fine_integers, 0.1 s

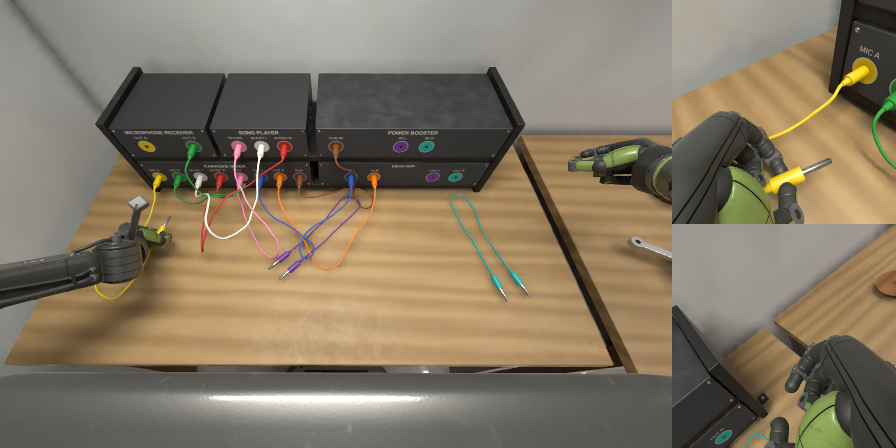R 462 -429 263, 54 52 -66, 56 -81 -17, 14, tips 17 26 106, 17 67 108, 6 43 74, -10 40 66, -22 39 59. L 436 429 28, 49 -20 -85, -35 -94 3, 0, tips 20 -35 106, 19 -55 108, 7 -45 63, -10 -42 57, -22 -41 52. Base. Head 0 58. Camera 90 0 640, 53 0 -85, 0 -100 0
46170,-42897,26273,-24675,-6596,-10122,1401,1701,2634,10647,1718,6735,10775,621,4336,7396,-985,4047,6625,-2150,3893,5929,43586,42926,2831,28649,-5056,8110,27,1958,-3479,10605,1859,-5546,10820,672,-4465,6347,-966,-4152,5708,-2174,-4143,5162,0,0,0,18,10171

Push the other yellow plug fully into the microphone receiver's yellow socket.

46183,-42907,26251,-24668,-6588,-10119,1425,1700,2660,10667,1747,6706,10780,617,4351,7410,-991,4050,6640,-2128,3946,5963,44514,43495,7805,28787,-3110,7995,10,1904,-4976,9656,2309,-3395,9421,670,-4455,6212,-969,-4212,5533,-2165,-4208,5031,3,-4,-2,22,10166
